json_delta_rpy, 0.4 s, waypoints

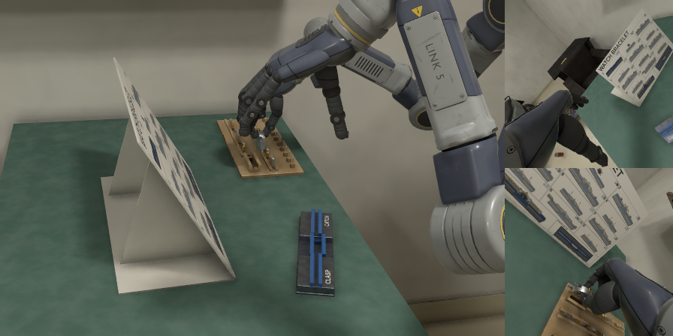R 553 -197 106, 6 -16 -98, 94 35 0, 0, tips 15 36 124, 17 58 125, 6 45 63, -10 42 57, -22 41 51. L 437 321 341, 0 0 -100, -100 0 0, 96, tips 15 12 123, 21 -106 124, 4 -106 125, -13 -107 122, -28 -104 102. Base. Camera 370 1132 676, 13 -89 -44, -99 -16 3

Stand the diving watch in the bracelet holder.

{"right": {"position": {"x": -45.4, "y": 87.4, "z": 3.1}, "rotation": {"roll": 0.0, "pitch": 0.1, "yaw": -4.8}, "thumb": {"thumb_x": 3.0, "thumb_y": 16.0, "thumb_z": -5.0}, "index": {"index_x": 1.9, "index_y": -16.0, "index_z": -6.5}, "middle": {"middle_x": 0.0, "middle_y": -0.4, "middle_z": 0.2}, "ring": {"ring_x": -1.0, "ring_y": 0.9, "ring_z": -0.9}, "little": {"little_x": 0.2, "little_y": 0.5, "little_z": -0.5}}, "left": {"position": {"x": -0.2, "y": 0.8, "z": -0.1}}, "base": {"forward": 0.1, "left": 0.0, "turn_left": 0.0}}
